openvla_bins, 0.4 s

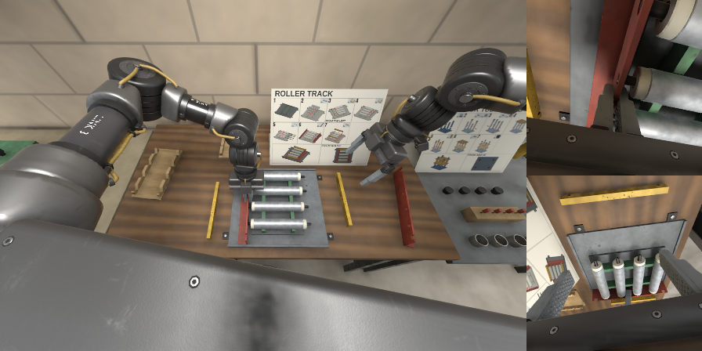R 285 -31 563, -34 54 77, 11 84 -54, 110. L -54 82 674, 0 70 71, 100 0 0, 5. Base. Head 10 57. Camera 660, 0 -54 -84

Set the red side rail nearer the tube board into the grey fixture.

128 128 128 128 128 128 254 139 128 128 128 128 128 0 128 128 128 128 128
